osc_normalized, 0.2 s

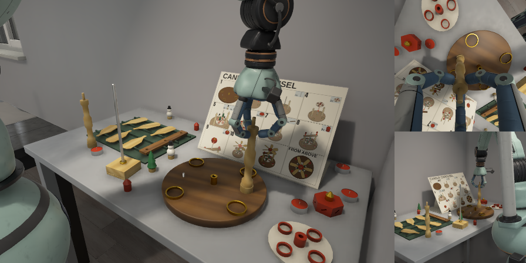R 377 -299 172, 0 0 -100, -16 99 0, 23, tips 0 -20 133, 17 9 133, -17 11 134. Base. Camera -108 -474 399, 76 51 -40, 55 -83 1

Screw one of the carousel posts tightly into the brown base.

[-0.003, 0.001, 0.000, 0.000, -0.001, -0.661, 0.91, 0.000, 0.022, -0.021, -0.037, -0.023, -0.022, 0.036, -0.023, -0.023, 0.000, 0.000, 0.000]
